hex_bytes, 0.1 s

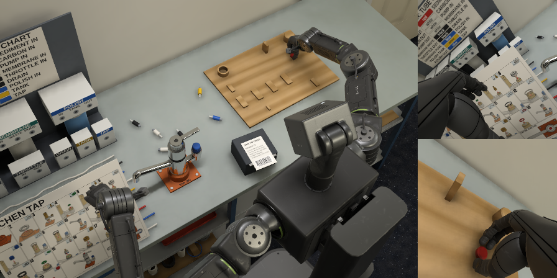R 335 1574 1436, 0 100 0, -22 0 97, 21, tips 13 23 104, 20 55 105, 5 56 105, -9 34 56, -18 33 50. L -259 1296 642, 0 100 0, 65 0 -76, 81, tips 13 10 103, 18 -89 104, 3 -90 105, -11 -90 102, -24 -88 86. Base. Camera 1597, 0 83 55, 100 -1 0

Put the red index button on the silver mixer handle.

800800800800800800D3B8008008008007E78008007ED800800800800800800800800800800800800800000800800800800800800800800800800800800800800800800800800
